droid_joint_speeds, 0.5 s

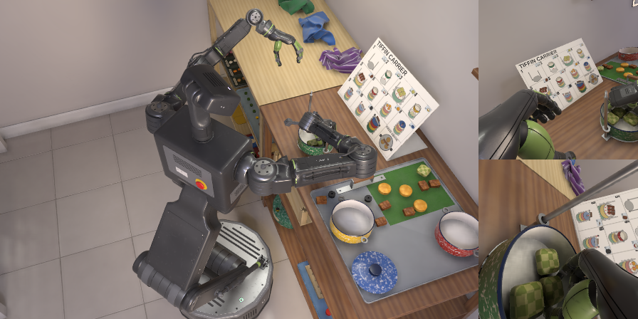R joints 93 48 -110 117 42 -72 66, 495 -218 853, 4 -31 -95, 98 18 -1, 27, tips 15 17 124, 15 75 126, 7 43 69, -10 40 61, -21 39 55. L joints 81 16 -41 52 92 -83 -16, 607 39 1067, -23 -39 -89, -60 78 -19, 60, tips 15 -9 125, 21 -85 125, 4 -84 125, -12 -85 122, -27 -87 109. Torso joints 369. Base. Camera -630 -669 2286, 47 38 -80, 59 -81 -4

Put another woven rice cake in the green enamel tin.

[0.00, 0.02, 0.00, -0.01, 0.01, 0.02, -0.02, 0.88, -0.002, -0.009, 0.002, -0.001, 0.011, 0.002, 0.000, 0.000, -0.004, 0.000, 0.000, -0.001, -0.002, 0.001, -0.002, 0.00, 0.00, 0.00, 0.00, 0.00, 0.00, 0.00, 0.37, 0.000, 0.000, 0.000, 0.000, 0.000, 0.000, 0.000, 0.000, 0.000, 0.000, 0.000, 0.000, 0.000, 0.000, 0.000, 0.000, 0.000, 0.000, 0.000]
